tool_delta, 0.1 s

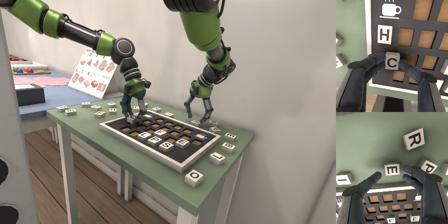R 146 253 711, 1 100 -1, 78 -1 -62, 45, tips 0 -31 145, 12 30 146, -12 30 146. L -111 250 643, -4 99 14, 79 12 -60, 26, tips 0 22 145, 12 -21 146, -12 -21 147. Base. Camera 296, 3 32 95, 100 -9 0

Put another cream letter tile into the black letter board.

R500500502500500500501t500501500i500500500m500500500 L500500501500499500485t500492498i500506498m500506498 B500500500
